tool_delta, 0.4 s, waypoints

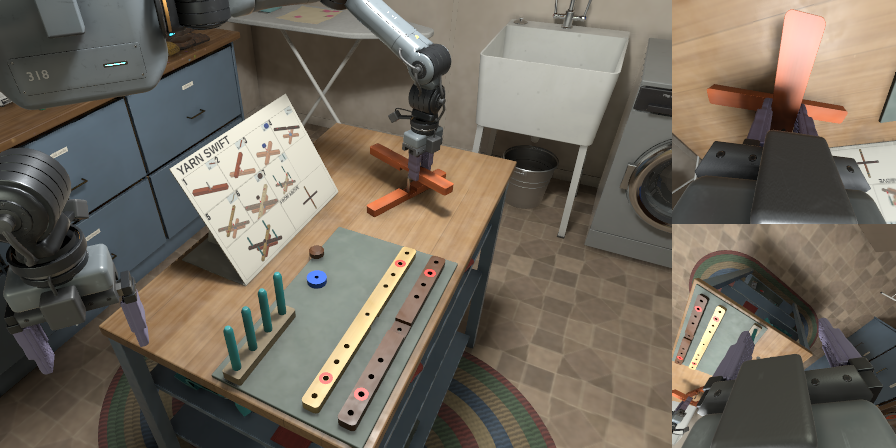R -294 459 381, 0 100 0, -94 0 -35, 94. L 197 697 1126, -1 100 1, -78 0 -63, 33. Base. Camera 789, -2 61 79, 100 3 0

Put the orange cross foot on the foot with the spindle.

R500500500 L502499508499501500467 B500500500
